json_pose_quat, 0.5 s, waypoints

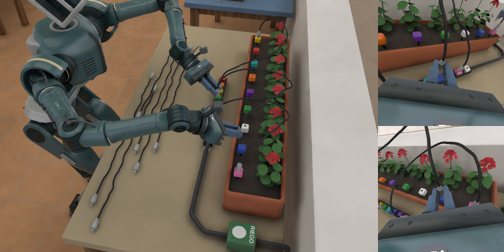R 715 -303 207, 77 41 -49, 48 -88 1, 13. L 609 -24 129, 77 -42 -47, -48 -88 0, 13. Base. Camera 735 -1097 1000, -15 70 -70, 98 21 0
{"right": {"position": [0.715, -0.303, 0.207], "rotation": [0.121, -0.836, -0.216, -0.490], "gripper": 0.013}, "left": {"position": [0.609, -0.024, 0.129], "rotation": [0.125, 0.831, -0.213, 0.498], "gripper": 0.013}, "base": [0.000, 0.000, 0.000]}

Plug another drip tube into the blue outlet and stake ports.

{"right": {"position": [0.731, -0.300, 0.177], "rotation": [0.124, -0.831, -0.208, -0.502], "gripper": 0.000}, "left": {"position": [0.607, -0.029, 0.094], "rotation": [0.126, 0.830, -0.209, 0.501], "gripper": 0.000}}
